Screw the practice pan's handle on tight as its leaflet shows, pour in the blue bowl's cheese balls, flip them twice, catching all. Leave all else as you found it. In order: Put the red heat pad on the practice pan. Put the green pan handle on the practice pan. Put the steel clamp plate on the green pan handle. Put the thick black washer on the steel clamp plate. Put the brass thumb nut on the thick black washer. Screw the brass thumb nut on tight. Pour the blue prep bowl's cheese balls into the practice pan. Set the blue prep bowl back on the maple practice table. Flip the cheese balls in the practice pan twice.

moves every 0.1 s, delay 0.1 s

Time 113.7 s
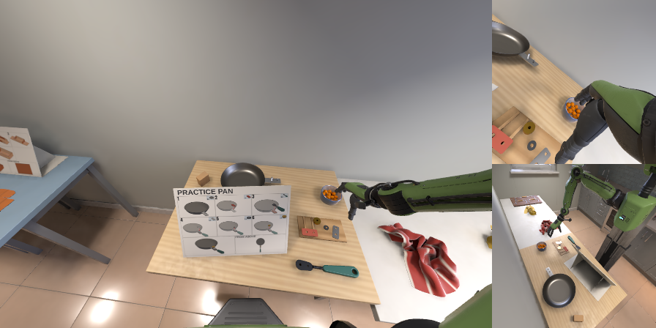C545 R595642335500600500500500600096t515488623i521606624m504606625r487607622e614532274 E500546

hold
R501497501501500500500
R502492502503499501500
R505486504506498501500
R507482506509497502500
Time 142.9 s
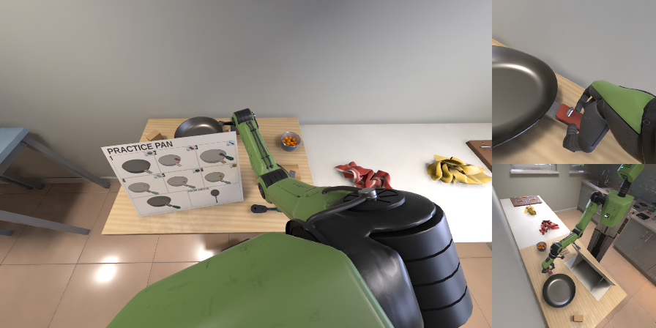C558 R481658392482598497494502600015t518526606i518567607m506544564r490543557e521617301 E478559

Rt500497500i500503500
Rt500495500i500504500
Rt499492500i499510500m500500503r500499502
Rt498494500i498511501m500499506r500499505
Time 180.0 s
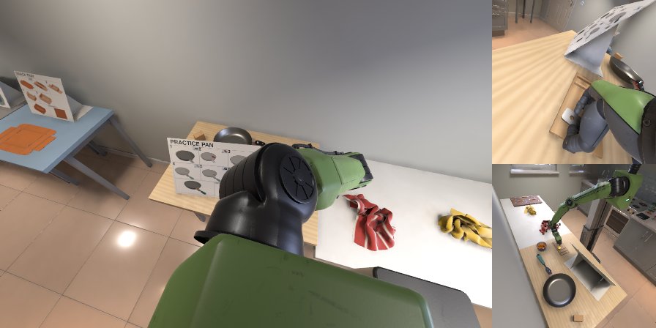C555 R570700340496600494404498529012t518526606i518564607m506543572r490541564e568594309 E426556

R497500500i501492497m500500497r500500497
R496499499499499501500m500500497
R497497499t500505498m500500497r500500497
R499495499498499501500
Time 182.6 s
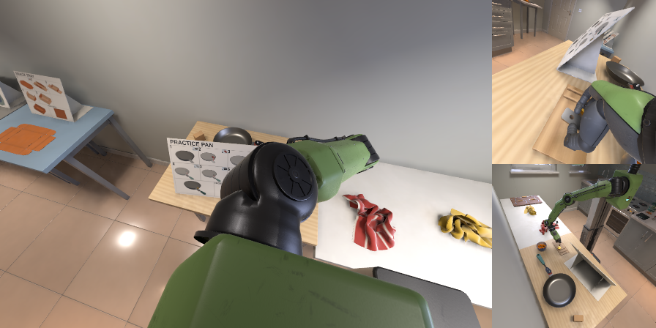C555 R565688346492597479405499530012t517527607i518564608m506544563r490543556e568586317 E426556

R479493539494512497500
R475492543494514497500t500505496i501493498m500501499
R474492545495515497500
R474491545496516497500
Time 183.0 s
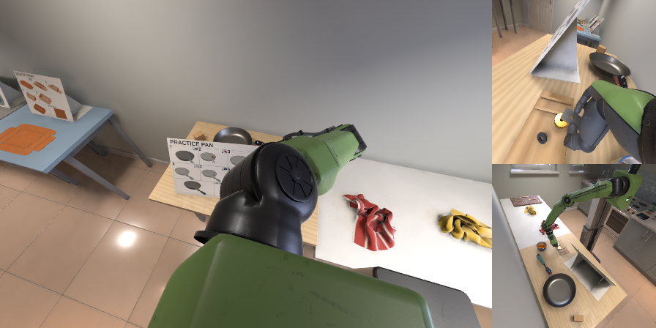C555 R554684365491595471414507550012t518528606i517565609m506545563r490543556e562584326 E426556

R474491545497517498500
R474490544498518498500
R474490544499518499500
R474490544500519499500
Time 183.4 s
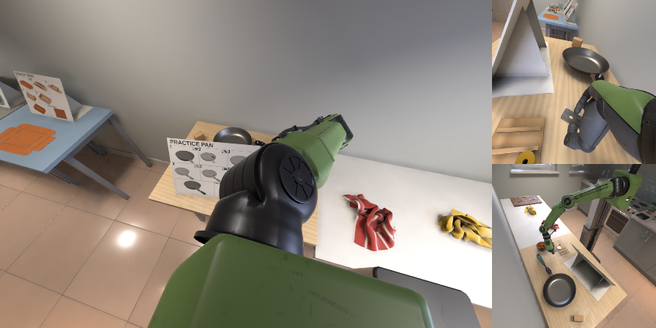C555 R543680384486595471429511570011t518529606i517565609m506545563r490543556e556582333 E426556

R474491544501520500500
R474491543502521500500
R473492543503522501500
R473493542504523502500
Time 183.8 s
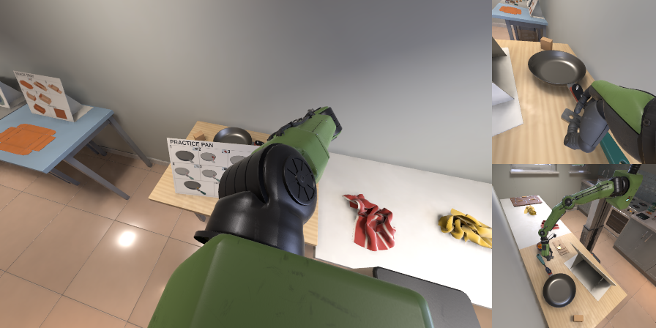C555 R533677400479595477450509586011t518529606i517565609m506545563r490543556e550581339 E426556

R474497541506525503500
R475500538507527503500
R480504529507525503500i502491495
R486507520506521502500
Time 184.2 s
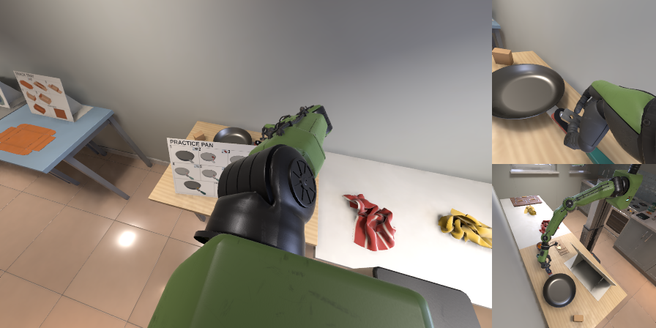C555 R522676417469595497487499599011t518529606i518565609m506545563r490543556e545582341 E426556

R493509510505517502500
R496509505504512501500
R498509502503506500500
R499509500502502500500
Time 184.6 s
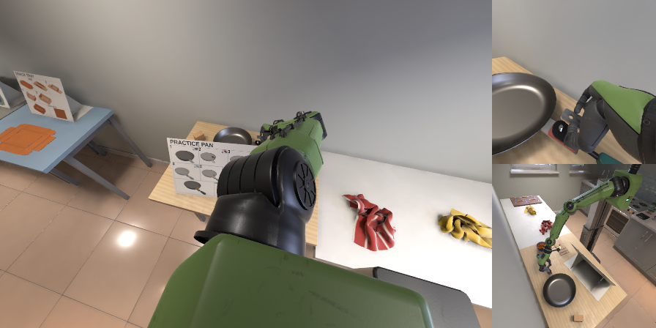C555 R520680419468594506502494600011t518529606i518565609m506545563r490543556e544587339 E426556

R500506500
hold
R500500500500500500500
hold
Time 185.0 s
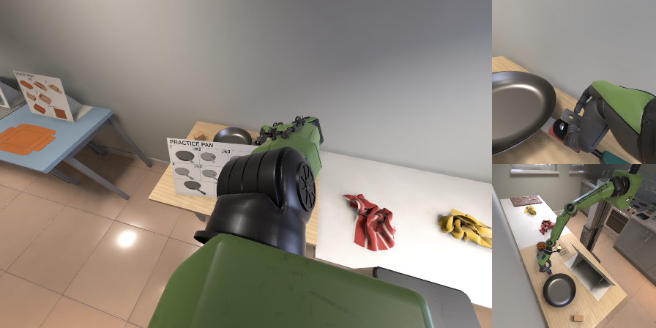C555 R520681419468594507502494600011t518529606i518565609m506545563r490543556e543589338 E426556

R500500499
R498500498500501499500
R496501496500502498500
R495501495500502498500t499503498
R496501494500502498500
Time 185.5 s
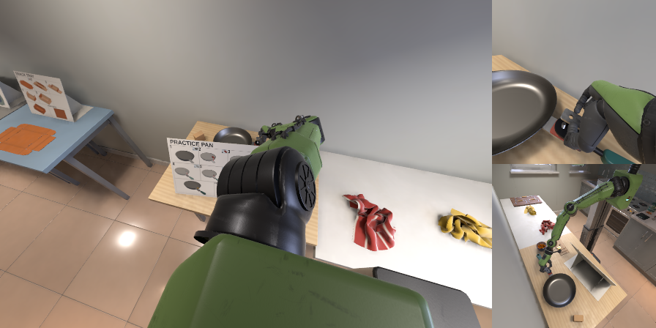C555 R519682418470595507505494600011t518528606i518565609m506545563r490543556e544588338 E426556

R496501494500502498500
R497502495
R497502496500501499500
R498502497
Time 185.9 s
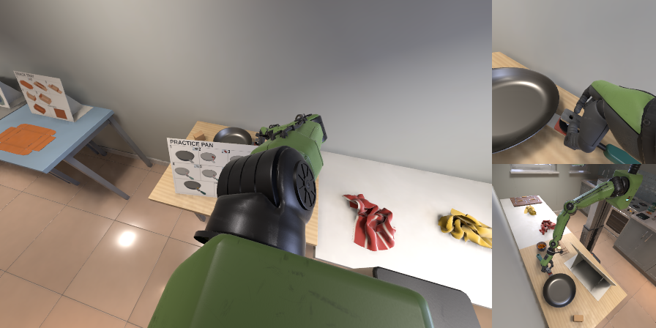C555 R517683416472596508507494600012t517528606i518565609m506545563r490543556e545587338 E426556

R499502498
R500503499
R500504500
R500504500500500501500
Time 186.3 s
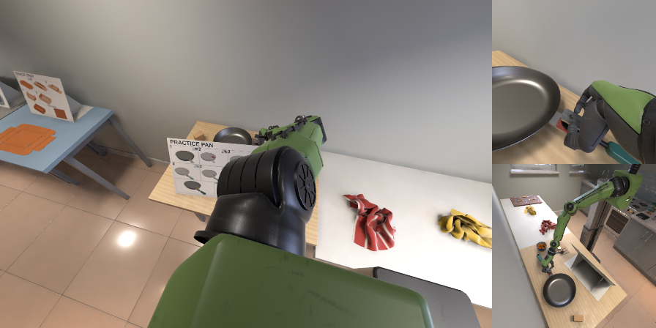C555 R517684416472596508507493600012t517528606i518565609m506545563r490543556e544589338 E426556

R500504500
R500503500
R500502500500500500500
hold
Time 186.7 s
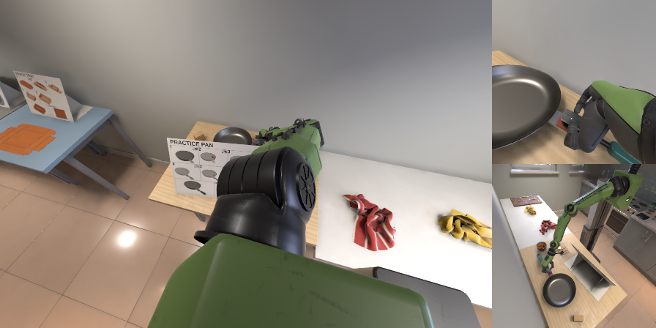C555 R517686416471595508507493600012t517528607i518565609m506545563r490543556e544591337 E426556

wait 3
R500499500
hold
hold
R500500500500500500500
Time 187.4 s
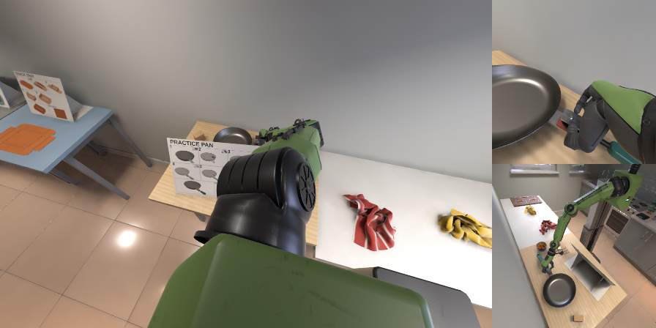C555 R518686416471595508507493600012t517528607i518565609m506545563r490543556e544591337 E426556

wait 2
R500500500500500502500
R501500500499500503500
R501501500499500505500
R501502500499500505500
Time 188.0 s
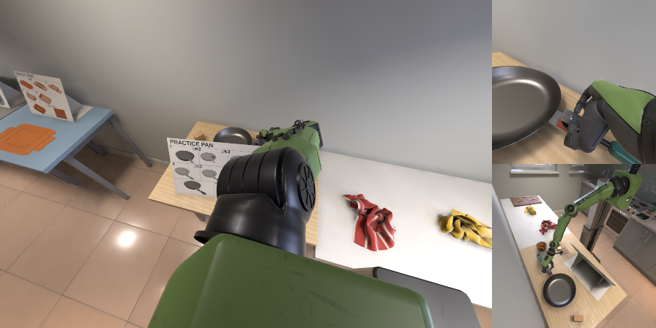C555 R518686416467594507507495600012t517528607i518565609m506545563r490543556e543592336 E426556

hold
hold
R499501500500500501500
hold
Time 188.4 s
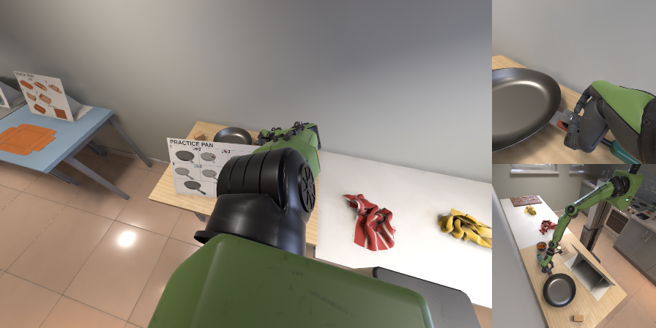C555 R518686416464593507507495600011t517528607i518564608m506545563r490543556e542593336 E426556

hold
hold
R500500499
Ri501493497
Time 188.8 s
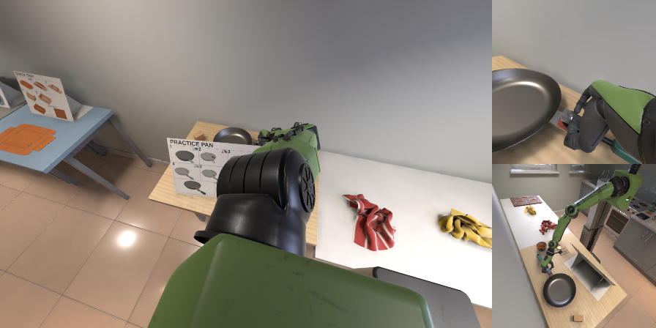C555 R517686416464593507507495600012t518528607i518564608m506545563r490543556e542594336 E426556

Rt500502499i501497499
R500500500t500499500i500501500
Rt500498500i500502500
Rt499496501i499503500
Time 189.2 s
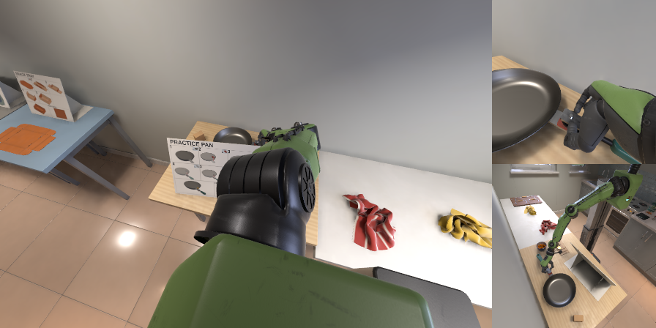C555 R517686416464593507507495600013t518527607i518565608m506545563r490543556e542594336 E426556

Rt499493500i499507500m500499502r500499502
Rt498491501i499511499m500498506r500499505
Rt499493500i499509499m500498507r500499505
Rt499496499i499505499m500499507r500499506
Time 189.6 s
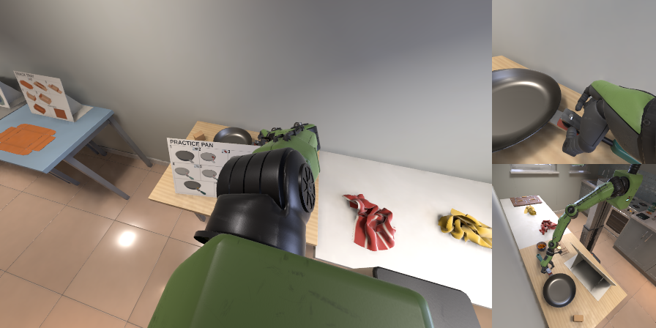C555 R517686416464593507507495600026t516518608i517575608m506543568r490541560e542594336 E426556

Rt500499499m500500506r500499505
Rr500499504
Rr500500503
hold
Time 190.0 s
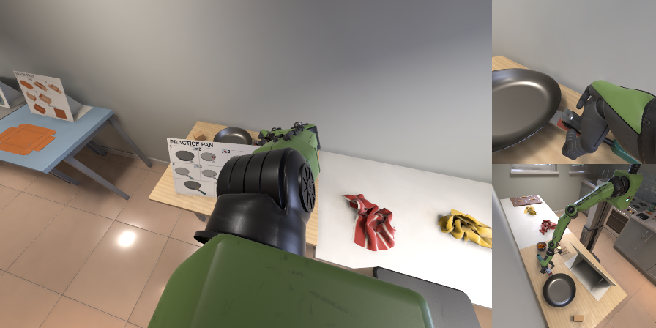C555 R517686416464593507507495600027t516517606i516577607m506543574r490540566e542594336 E426556

Rm500500501r500500501
hold
R500498500
R500495500
R501493500499499498500
R502491499500496496500
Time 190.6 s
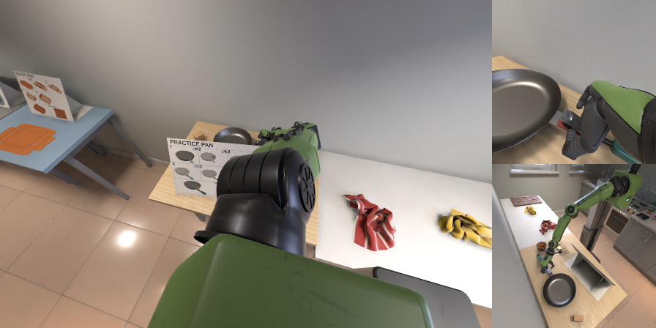C555 R518685416465593506507496600027t516517606i516577607m506543574r490540566e543592337 E426556

R506492498501493492500
R510495497501491489500
R510497497502492490500
R509498498501494492500
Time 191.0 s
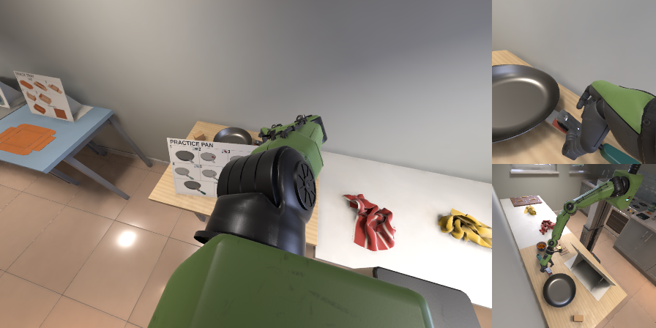C555 R522683415477597505495494600027t516517606i516577607m506543574r490540566e545586339 E426556

R505498498501496495500
R502499499
hold
hold
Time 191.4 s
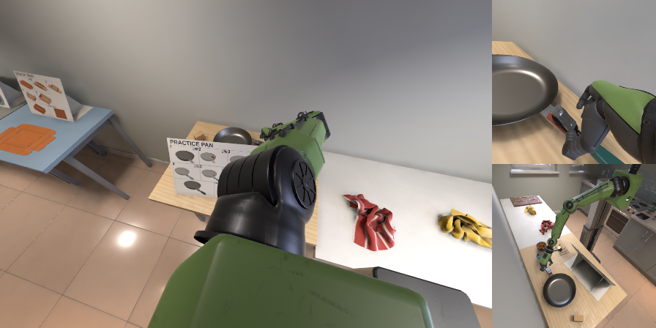C555 R523682415481598504491494599027t516517606i516577607m506543574r490540566e546585339 E426556

hold
hold
R500500499500500500500
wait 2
R500493500499500499500t500501500i500498500
R500488500498499499500t501505500i501495500
R501486498496494499500t500504500i500498500
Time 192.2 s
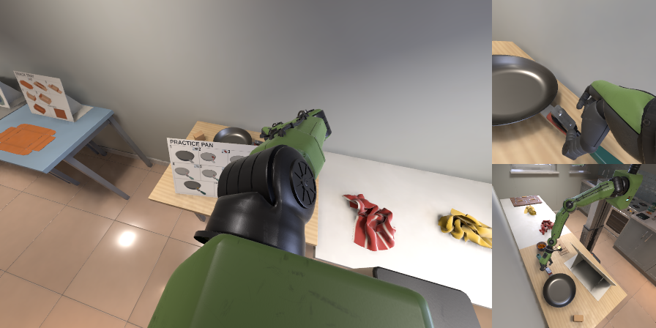C555 R523679415482598502490496599023t516520607i517574607m506543574r490540566e546582340 E426556

R504487495494488500500i500498500m500500499r500500499
R509487487491480500500t500501500i500498500m500501500r499500500
R515488477488474499500t500499500
R521491467488471499500t500501499i500496499m500500497r500500497
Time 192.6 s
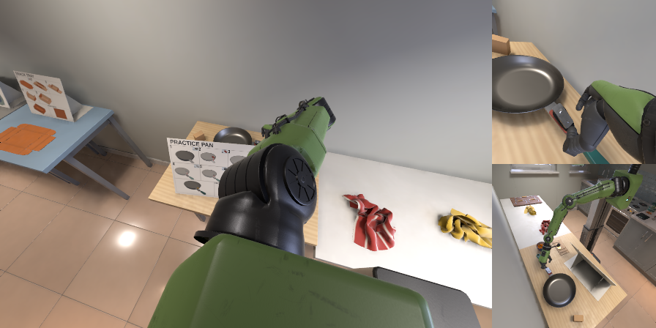C555 R528675408485598484461509591021t516521606i517571607m506544574r489540566e547575343 E426556

R525496458489472500500t500500499i500499500m500499500r501500500
R527501452490474502500t501501500i500501500m500500501
R527504450492476503500m500500502r500500502
R527506450495477504500
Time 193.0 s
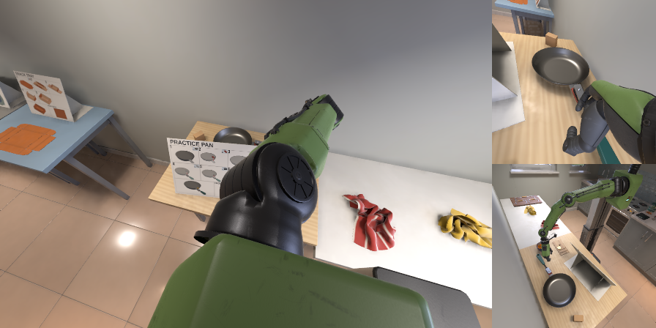C555 R539675388492594468430518569020t517522606i517572607m506544574r490540566e551575340 E426556

R527507450497478504500
R527507449498480505500
R526507449500481506500
R527508449502481507500
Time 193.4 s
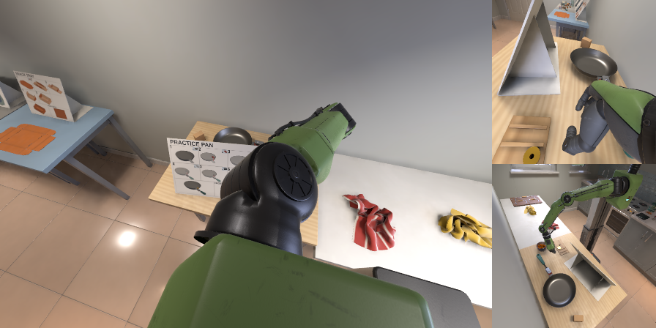C555 R549678370495593465414514549020t517522606i517572607m506544574r490540566e559577333 E426556

R526508449504481507500
R524511452507482506500
R520513457510483505500
R514514469511486502500
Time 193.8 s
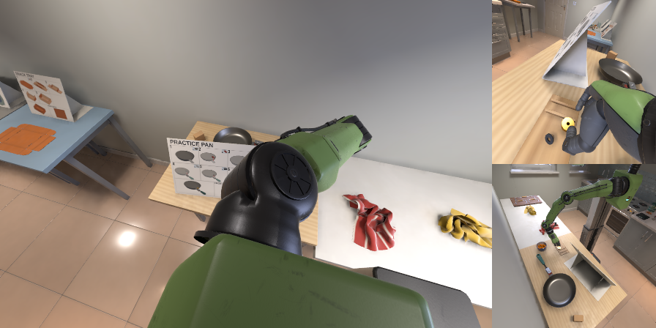C555 R560684349495597475403501523020t517522606i517572607m506544574r490540566e566580324 E426556

R507514482510491500500
R502513492507496499500
R500512497505500499500
R500508499
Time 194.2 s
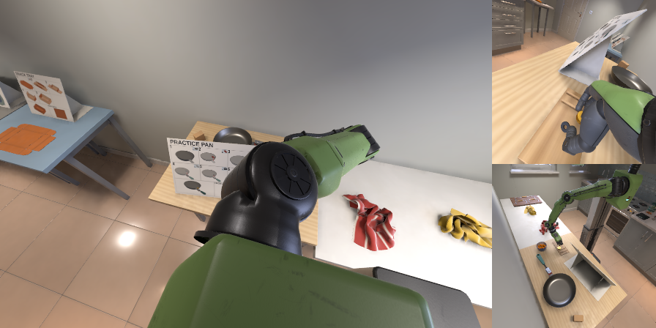C555 R561690346496599484402499518020t517522606i517572607m506544574r490540566e569582319 E426556

hold
hold
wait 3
R499500501
hold
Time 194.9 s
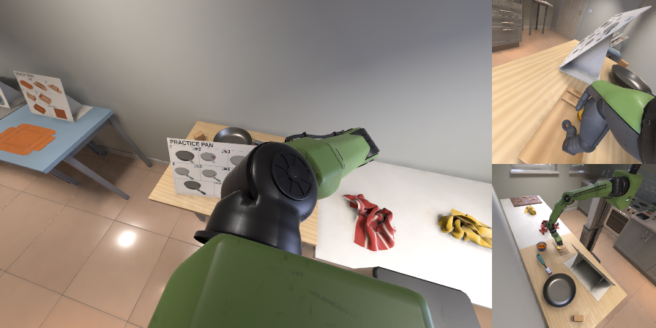C555 R561690346497599485402500519020t517522606i517572607m506544574r490540566e569583319 E426556

R499500501500500500500
hold
hold
R501504498501501500500
R502509497503502499500
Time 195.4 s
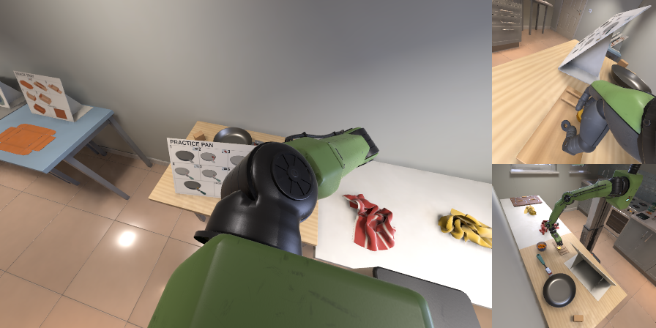C555 R561690347497599485402500519020t517522606i517572607m506544574r490540566e569583319 E426556

R502512496504502499500
R502513496504502499500
R501512497504502499500
R500510499503502499500
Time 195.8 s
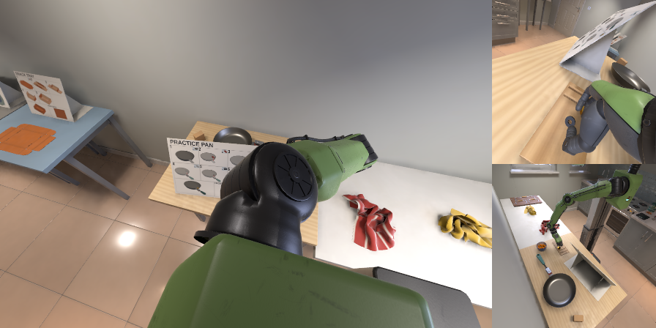C555 R562696345498600490402500522020t517522606i517572607m506544574r490540566e569587315 E426556

R500508500
R500505500502501499500
R500503500
hold
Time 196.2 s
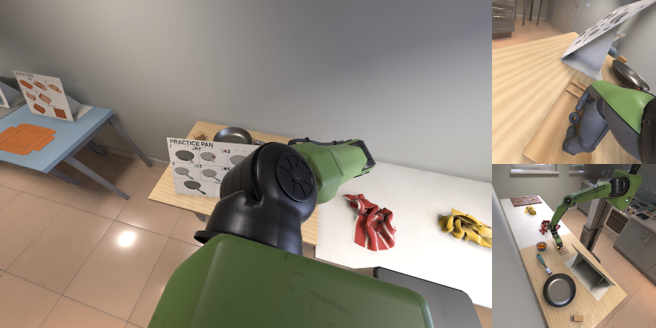C555 R562698345499600493403500524020t517522606i517572607m506544574r490540566e568590314 E426556

hold
hold
Rt500505500i500495500
hold
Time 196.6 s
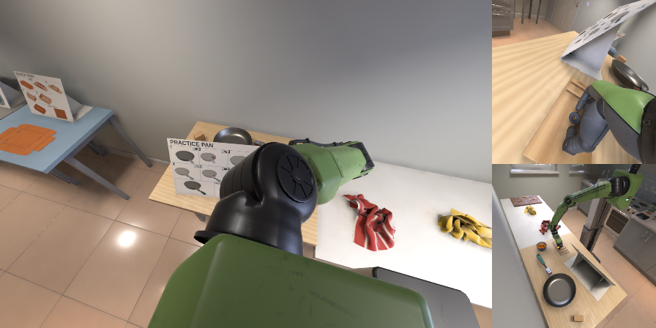C555 R562698345499600493403500524019t517523606i517571607m506544574r490540566e568590314 E426556

hold
Rt500502500i500495500
hold
Rt500501500i500495500
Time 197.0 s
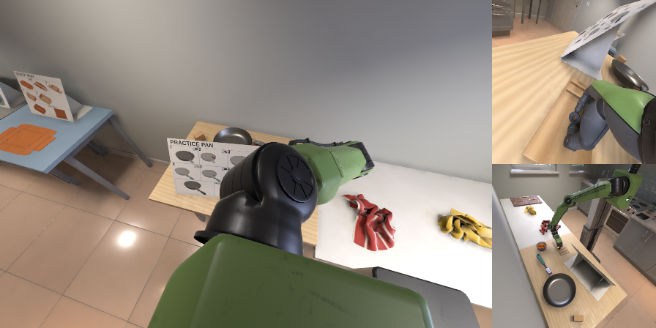C555 R562698345499600493403500524011t517527606i518564608m506543574r490540566e568590314 E426556

Rt500503500i500495500
hold
Rt500504500i500501500
R500500499t500503500i500502500
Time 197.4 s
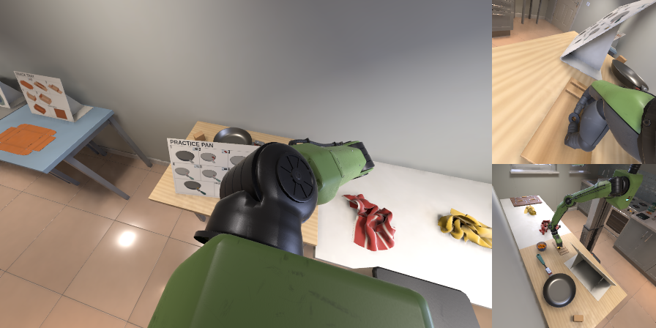C555 R562698345499600493403500524007t517530607i518562608m506543574r490540566e568590314 E426556

Rt500503500
Rt500503500
Rt500503500
Rt500503500
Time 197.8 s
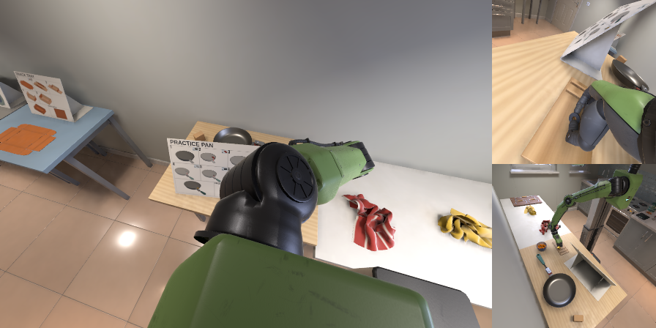C555 R562698345499600493403500524004t517534607i518564608m506543574r490540566e568590314 E426556

hold
Rt500499499i500498499r500500499
Rt501501498i501496498m500500497r500500497
hold
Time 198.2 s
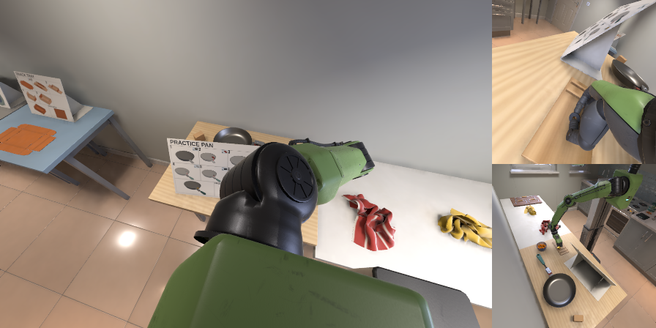C555 R562698345499600493403500524003t517535606i518562607m506543574r490540565e568590314 E426556

Ri500496499m500500497r500500497
R500500500t500502499i500497499m500500497r500500497
Rm500500497r500500497
Rm500500497r500500497
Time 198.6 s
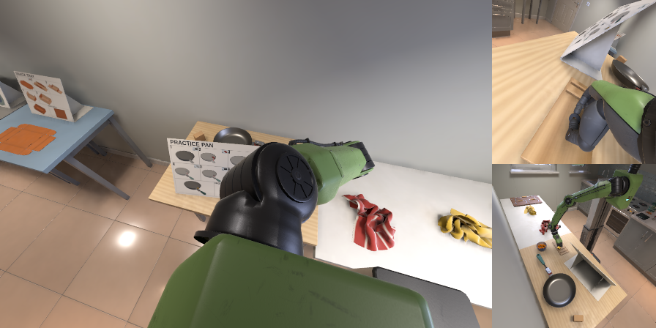C555 R562698345499600493403500524002t518535605i518561607m506544569r490540561e568590314 E426556

Ri501497499m500500497r500501497
Rm500500497
Rm500500497
Rm500501498r500501499
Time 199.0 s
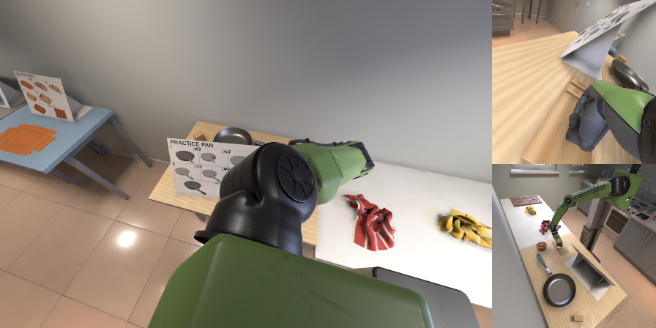C555 R562698345499600493403500524003t518535605i519561607m506544565r490542558e568590314 E426556

hold
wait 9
Ri500496499
hold
hold
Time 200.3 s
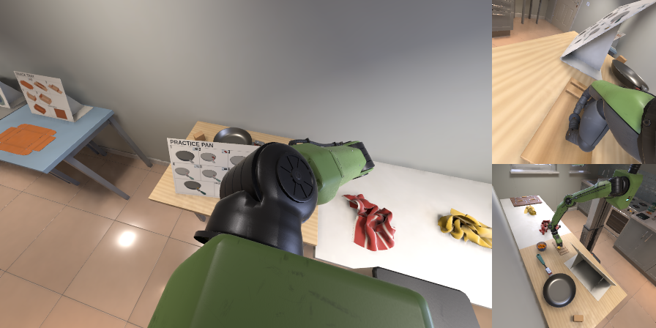C555 R562698345499600493403500524003t518535605i518561608m506545565r490542558e568590314 E426556

hold
hold
Ri501497498
hold
hold
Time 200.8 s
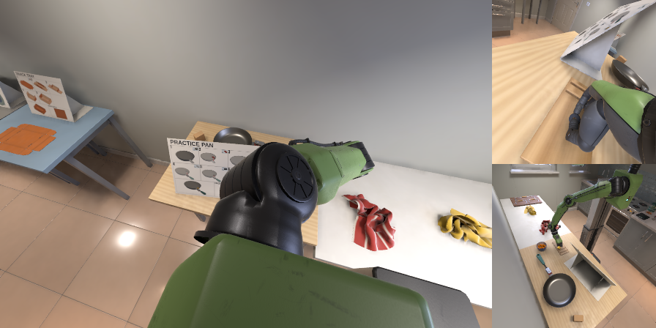C555 R562698345499600493403500524003t518535605i518561607m506545565r490542558e568590314 E426556

hold
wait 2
Rt499502500
hold
hold
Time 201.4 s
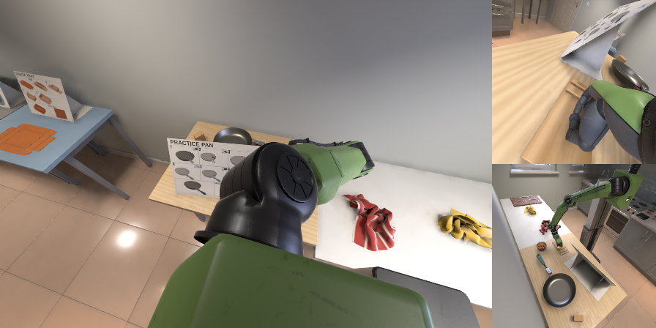C555 R562698345499600493403500524003t518535605i518561607m506545565r490542558e568590314 E426556

R500499500i500496498
R500497500499499501500
R500495500498499501500
R500493500498499501500t500503499i500498500
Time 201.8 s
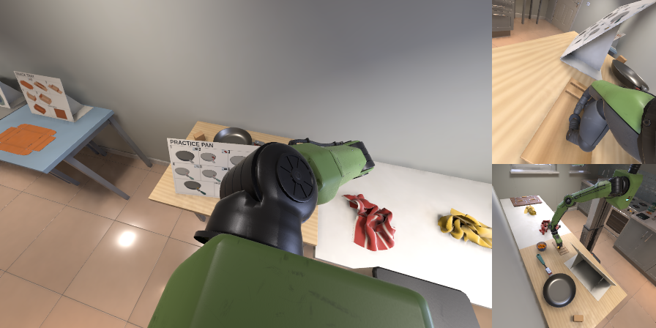C555 R562698345498600493403500523001t517536606i518559606m506545565r490542558e568589314 E426556

R500492500497499501500t501502499
R500491500497498500500i500499500
R500489501497498500500t500500501i500499501m500499510r500498509
R500487501496497501500t500502502i500497502
